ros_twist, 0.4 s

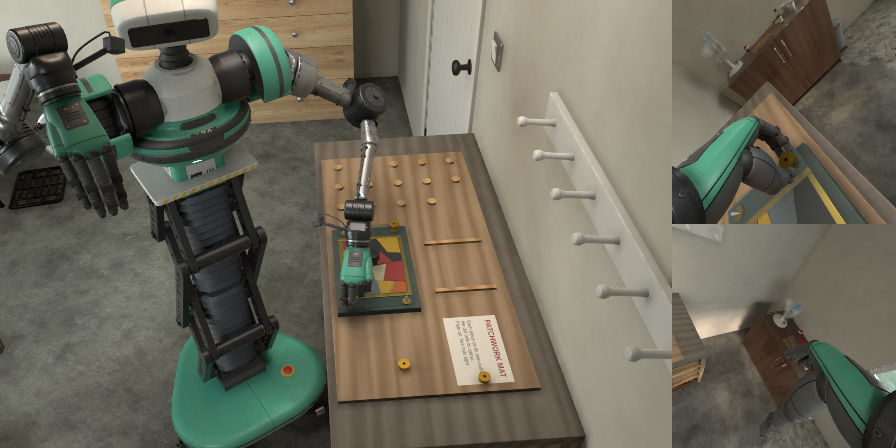R 509 -305 690, 0 0 -100, 100 0 0, 96, tips 15 -12 123, 21 106 124, 4 106 125, -13 107 122, -28 104 102. L 429 180 61, 2 -1 -100, -77 64 -2, 19, tips 13 -28 124, 24 -63 125, 6 -63 125, -10 -41 58, -21 -40 53. Base. Camera 1401 -437 1319, -64 39 -66, 54 84 -4

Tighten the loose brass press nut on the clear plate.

right_twist: {linear: {x: 0.000, y: 0.000, z: 0.000}, angular: {x: 0.00, y: 0.00, z: 0.00}}
right_gripper: {position: 0.096}
right_thumb: {thumb_x: 0.000, thumb_y: 0.000, thumb_z: 0.000}
right_index: {index_x: 0.000, index_y: 0.000, index_z: 0.000}
right_middle: {middle_x: 0.000, middle_y: 0.000, middle_z: 0.000}
right_ring: {ring_x: 0.000, ring_y: 0.000, ring_z: 0.000}
right_little: {little_x: 0.000, little_y: 0.000, little_z: 0.000}
left_twist: {linear: {x: 0.002, y: 0.003, z: 0.000}, angular: {x: -0.01, y: -0.01, z: -1.43}}
left_gripper: {position: 0.005}
left_thumb: {thumb_x: 0.002, thumb_y: -0.001, thumb_z: 0.002}
left_index: {index_x: 0.000, index_y: 0.000, index_z: 0.000}
left_middle: {middle_x: 0.000, middle_y: 0.000, middle_z: 0.000}
left_ring: {ring_x: -0.002, ring_y: -0.002, ring_z: -0.003}
left_little: {little_x: -0.001, little_y: -0.002, little_z: -0.002}
cmd_vel: {linear: {x: 0.000, y: 0.000}, angular: {z: 0.000}}
